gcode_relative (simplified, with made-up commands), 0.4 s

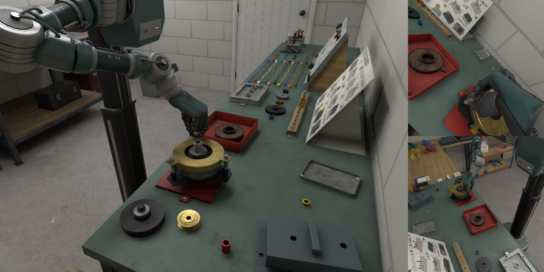R 378 -201 120, -1 0 -100, 98 20 -1, 5, tips 14 37 124, 24 57 125, 5 55 125, -10 42 56, -22 41 51. Base. Camera 713 -848 534, -37 78 -51, 91 42 -2

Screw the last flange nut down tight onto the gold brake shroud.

G91 G1 X1.4 Y0.3 Z-0.2 A0.0 B-0.3 C-47.5 S0.0
M100 (index) -0.3 -1.0 -0.5
M100 (middle) 1.0 0.6 0.2
M100 (little) -0.5 1.0 0.1
